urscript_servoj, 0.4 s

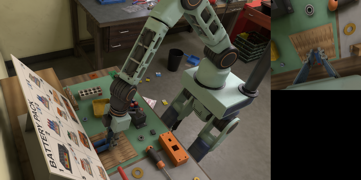R joints 10 40 16 107 -23 28 21, 542 19 36, 13 0 -99, 1 100 0, 17. Torso joints 372. Base. Camera 790 469 795, -44 -60 -67, -85 51 11
servoj([0.1826, 0.6991, 0.2812, 1.8717, -0.3956, 0.4920, 0.3735])
rq_move(224)
set_torso([0.372])
set_base([0.000, 0.000, 0.0000])

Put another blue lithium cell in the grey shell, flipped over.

servoj([0.1057, 0.6788, 0.2780, 1.7794, -0.4633, 0.8129, 0.2772])
rq_move(238)
